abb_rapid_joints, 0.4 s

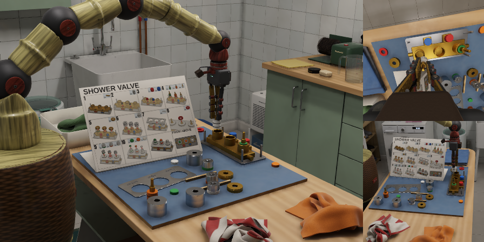R joints -9 49 16 54 -1 62 9, 799 116 145, -1 -1 -100, 0 -100 1, 14. Torso joints 329. Base. Camera -146 -1507 755, 42 85 -32, 90 -44 1
MoveAbsJ [-8.7,48.6,15.9,53.7,-0.7,61.9,9.2], vmax, fine, tool0;
g_MoveTo 14.4;
Set_torso [329.2];
Set_base [0.0,0.0,0.0];

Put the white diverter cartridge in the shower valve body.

MoveAbsJ [-9.5,51.4,15.0,51.0,0.1,62.0,10.0], vmax, fine, tool0;
g_MoveTo 7.4;
Set_base [-0.1,0.0,0.0];
